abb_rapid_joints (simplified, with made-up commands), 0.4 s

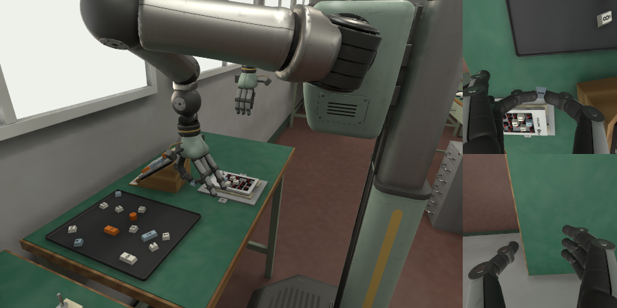R joints 125 64 -125 126 -80 10 59, 414 -334 172, -1 0 -100, 1 100 0, 72, tips 0 -45 145, 23 44 147, 0 44 147, -23 44 147. L joints 102 32 -118 121 -69 3 -14, 401 152 70, -9 3 -100, 98 -18 -9, 9, tips 0 16 130, 23 -85 142, 0 -11 131, -23 -85 142. Torso joints 707. Base. Camera 51 759 479, 33 -85 -41, -93 -38 3
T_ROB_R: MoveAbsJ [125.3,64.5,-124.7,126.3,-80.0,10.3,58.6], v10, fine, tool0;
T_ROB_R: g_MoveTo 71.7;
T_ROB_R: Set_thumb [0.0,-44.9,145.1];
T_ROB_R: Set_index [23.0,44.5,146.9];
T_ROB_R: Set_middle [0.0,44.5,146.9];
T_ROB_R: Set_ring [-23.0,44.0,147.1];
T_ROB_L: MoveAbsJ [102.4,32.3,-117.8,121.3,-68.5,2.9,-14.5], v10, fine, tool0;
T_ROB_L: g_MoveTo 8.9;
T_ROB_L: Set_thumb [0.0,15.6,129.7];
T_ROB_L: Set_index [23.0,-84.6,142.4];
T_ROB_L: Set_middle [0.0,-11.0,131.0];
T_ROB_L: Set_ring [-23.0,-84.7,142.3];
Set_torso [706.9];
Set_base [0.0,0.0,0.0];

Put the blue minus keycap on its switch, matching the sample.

T_ROB_R: MoveAbsJ [125.4,64.5,-124.6,126.4,-80.0,10.5,58.6], v10, fine, tool0;
T_ROB_R: Set_thumb [0.0,-45.3,145.1];
T_ROB_R: Set_index [23.0,44.4,146.8];
T_ROB_R: Set_middle [0.0,44.5,146.4];
T_ROB_R: Set_ring [-23.0,44.6,147.8];
T_ROB_L: MoveAbsJ [103.3,15.9,-116.8,120.8,-67.3,3.2,-38.9], v300, fine, tool0;
T_ROB_L: g_MoveTo 0.0;
T_ROB_L: Set_thumb [0.0,10.9,127.3];
T_ROB_L: Set_index [23.0,-82.6,143.4];
T_ROB_L: Set_middle [0.0,-4.2,127.8];
T_ROB_L: Set_ring [-23.0,-82.7,143.3];
Set_torso [706.0];
